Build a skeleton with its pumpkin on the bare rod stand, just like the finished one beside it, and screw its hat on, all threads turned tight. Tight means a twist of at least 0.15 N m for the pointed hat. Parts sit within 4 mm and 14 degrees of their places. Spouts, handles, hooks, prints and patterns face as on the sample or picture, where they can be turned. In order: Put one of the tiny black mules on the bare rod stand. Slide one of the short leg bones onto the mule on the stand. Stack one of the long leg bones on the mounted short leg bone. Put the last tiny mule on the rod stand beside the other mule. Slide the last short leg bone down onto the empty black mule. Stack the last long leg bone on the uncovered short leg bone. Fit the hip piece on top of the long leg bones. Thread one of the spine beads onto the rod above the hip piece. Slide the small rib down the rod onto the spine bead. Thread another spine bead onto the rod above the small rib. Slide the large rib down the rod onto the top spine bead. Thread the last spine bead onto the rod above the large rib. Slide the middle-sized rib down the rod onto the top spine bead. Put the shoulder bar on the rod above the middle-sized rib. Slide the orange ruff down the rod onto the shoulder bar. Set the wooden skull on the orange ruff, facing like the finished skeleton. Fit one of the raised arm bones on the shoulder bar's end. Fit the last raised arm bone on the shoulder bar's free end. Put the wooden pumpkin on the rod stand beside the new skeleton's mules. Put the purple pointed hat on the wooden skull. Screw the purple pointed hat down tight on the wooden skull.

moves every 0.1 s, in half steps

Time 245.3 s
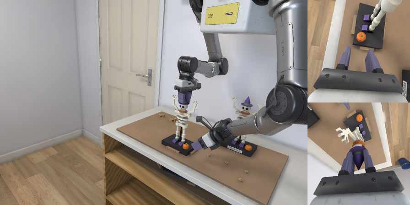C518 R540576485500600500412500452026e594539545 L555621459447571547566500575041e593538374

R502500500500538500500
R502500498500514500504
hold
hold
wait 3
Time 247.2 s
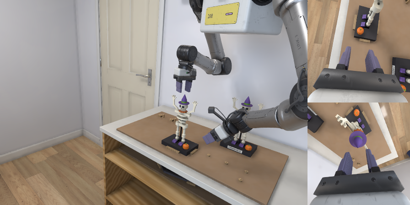C518 R538564491500600500407500462038e597538543 L566605449447571547566499575041e599530360

R473518582e495486563 L526460479
R471536584e498482569 L513478488
R475548577e499480563 L506492497
R479546563
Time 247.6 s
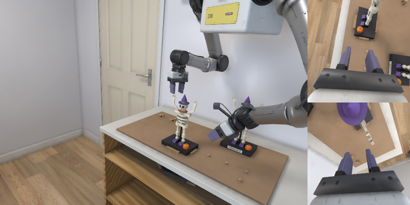C518 R532572508500600500407500462038e596534556 L568601447447571547566500575041e602526356

R485536544 L500500500
R493522523
R497508508
hold
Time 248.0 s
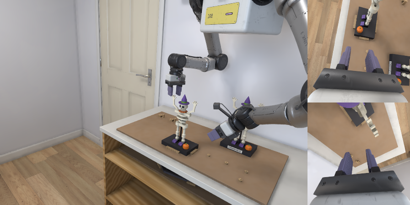C518 R530576513500600500407500462038e596533561 L568601447447571547566500575041e602526356

R500500500
hold
hold
hold
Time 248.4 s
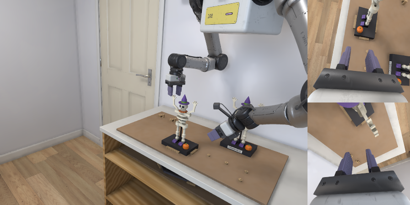C518 R530576513500600500407500462038e596533561 L568601447447571547566500575041e602526356

hold
hold
hold
hold
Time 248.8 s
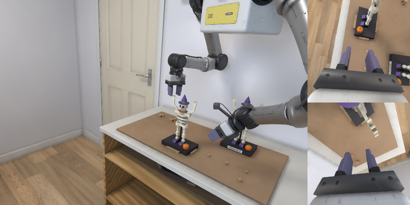C518 R530576513500600500407500462038e596533561 L568601447447571547566500575041e602526356

done
